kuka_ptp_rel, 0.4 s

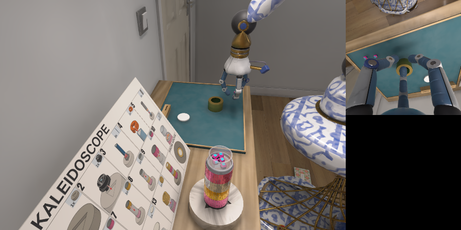R joints -12 13 6 124 -1 42 -46, 401 112 914, 0 1 -100, 43 90 1, 25, tips 0 -20 146, 18 11 146, -17 10 146. Torso joints 499. Base. Camera 158 806 1364, 49 -63 -61, -81 -58 -5

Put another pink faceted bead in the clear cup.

PTP_REL {A1 9.29, A2 5.67, A3 -3.27, A4 -0.97, A5 0.41, A6 -4.61, A7 -11.65}
GRIP(24.9)
